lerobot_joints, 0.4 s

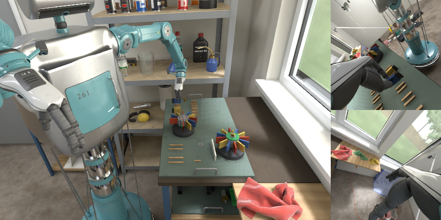R joints 76 55 -31 130 74 -115 57, 390 -266 1288, 0 0 -100, 100 0 0, 96, tips 15 -12 123, 21 106 124, 4 106 125. L joints -12 92 -70 64 15 61 20, 102 600 881, 0 0 -100, -48 88 0, 0, tips 15 -39 124, 16 -55 126, 7 -44 66. Torso joints 427. Base. Camera 770 -412 1541, -52 68 -52, 81 58 -6
{"right_j1.pos": 75.9, "right_j2.pos": 55.2, "right_j3.pos": -31.0, "right_j4.pos": 130.5, "right_j5.pos": 74.3, "right_j6.pos": -115.0, "right_j7.pos": 56.6, "right_grip.pos": 100, "right_thumb_x.pos": 15.0, "right_thumb_y.pos": -12.0, "right_thumb_z.pos": 123.1, "right_index_x.pos": 21.2, "right_index_y.pos": 105.6, "right_index_z.pos": 124.3, "right_middle_x.pos": 4.0, "right_middle_y.pos": 106.3, "right_middle_z.pos": 125.3, "left_j1.pos": -11.7, "left_j2.pos": 91.9, "left_j3.pos": -70.4, "left_j4.pos": 63.9, "left_j5.pos": 14.9, "left_j6.pos": 61.3, "left_j7.pos": 19.9, "left_grip.pos": 0, "left_thumb_x.pos": 15.1, "left_thumb_y.pos": -38.9, "left_thumb_z.pos": 124.1, "left_index_x.pos": 16.2, "left_index_y.pos": -54.9, "left_index_z.pos": 125.5, "left_middle_x.pos": 6.8, "left_middle_y.pos": -43.6, "left_middle_z.pos": 65.6, "t1.pos": 426.6, "forward.pos": 0.0, "left.pos": 0.0, "turn_left.pos": 0.0}

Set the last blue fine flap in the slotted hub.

{"right_j1.pos": 75.9, "right_j2.pos": 55.2, "right_j3.pos": -31.0, "right_j4.pos": 130.5, "right_j5.pos": 74.3, "right_j6.pos": -115.0, "right_j7.pos": 56.6, "right_grip.pos": 100, "right_thumb_x.pos": 15.0, "right_thumb_y.pos": -12.0, "right_thumb_z.pos": 123.1, "right_index_x.pos": 21.2, "right_index_y.pos": 105.6, "right_index_z.pos": 124.3, "right_middle_x.pos": 4.0, "right_middle_y.pos": 106.3, "right_middle_z.pos": 125.3, "left_j1.pos": -9.7, "left_j2.pos": 100.4, "left_j3.pos": -53.8, "left_j4.pos": 85.4, "left_j5.pos": -20.0, "left_j6.pos": 57.4, "left_j7.pos": 27.7, "left_grip.pos": 1, "left_thumb_x.pos": 16.1, "left_thumb_y.pos": -49.0, "left_thumb_z.pos": 120.3, "left_index_x.pos": 17.9, "left_index_y.pos": -44.5, "left_index_z.pos": 121.6, "left_middle_x.pos": 6.8, "left_middle_y.pos": -44.6, "left_middle_z.pos": 63.6, "t1.pos": 426.6, "forward.pos": 0.1, "left.pos": 0.1, "turn_left.pos": 0.0}
